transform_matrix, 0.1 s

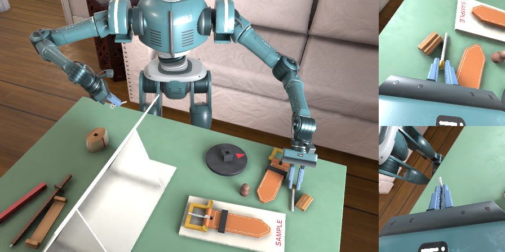R 311 -215 91, -23 55 -81, 93 38 -1, 5. L 667 433 17, 68 -17 -71, -23 -97 1, 15. Base. Camera 1421 81 979, -74 -1 -67, -1 100 0
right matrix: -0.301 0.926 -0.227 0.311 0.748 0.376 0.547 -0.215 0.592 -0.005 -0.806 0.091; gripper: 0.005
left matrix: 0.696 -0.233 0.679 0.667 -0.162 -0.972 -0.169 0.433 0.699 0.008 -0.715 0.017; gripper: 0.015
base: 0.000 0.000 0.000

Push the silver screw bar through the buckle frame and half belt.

right gripper: 0.000
left matrix: 0.696 -0.233 0.679 0.667 -0.161 -0.972 -0.169 0.433 0.700 0.008 -0.715 0.024; gripper: 0.000
